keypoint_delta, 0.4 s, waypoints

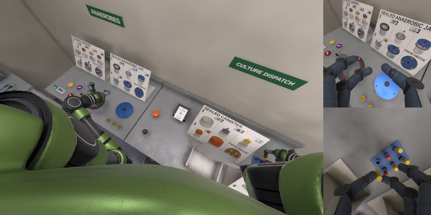R 706 859 50, 0 100 1, 48 0 -88, 23, tips 0 -9 143, 12 50 146, -12 14 146. L -388 640 439, -16 62 77, 99 10 13, 33, tips 0 17 145, 12 -49 146, -12 -16 147. Base. Camera 1789, 0 89 45, 100 0 0

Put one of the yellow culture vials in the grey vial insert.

R459455451520495521496501541t500505498i500500500m500493498 L500500501496500498505500500t500499501i500500500m500501499 B500500500
